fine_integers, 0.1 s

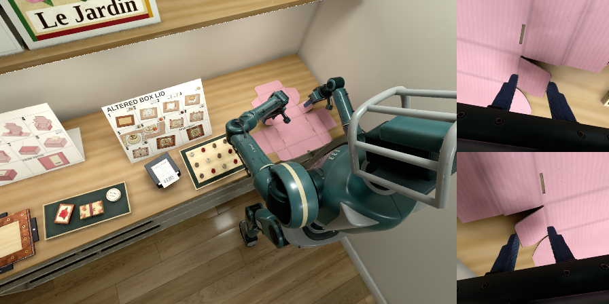R 556 -252 55, 18 11 -98, -17 98 8, 47. L 510 10 52, 12 -4 -99, -19 98 -6, 48. Base. Camera -33 469 1063, 36 -18 -91, -25 -96 9
55640,-25188,5472,-2452,29364,1433,4683,50962,1004,5168,-2889,30146,-824,4763,0,0,0

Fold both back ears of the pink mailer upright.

55024,-22573,6387,-2411,28893,1996,4456,51360,-1807,6346,-2815,30100,-1314,4480,-11,5,-1
